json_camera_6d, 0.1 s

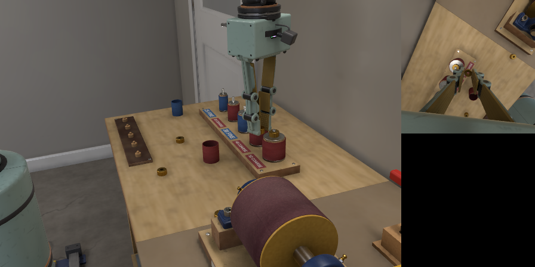R 137 -27 947, 6 92 39, -76 30 -58, 24. Base. Camera 1300, -6 -91 -41
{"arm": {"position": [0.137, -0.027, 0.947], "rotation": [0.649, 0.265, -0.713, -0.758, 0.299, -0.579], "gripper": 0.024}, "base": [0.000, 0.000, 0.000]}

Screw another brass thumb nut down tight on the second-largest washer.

{"arm": {"position": [0.142, -0.049, 0.986], "rotation": [0.754, 0.226, -0.617, -0.654, 0.343, -0.674], "gripper": 0.015}, "base": [0.000, 0.000, 0.000]}
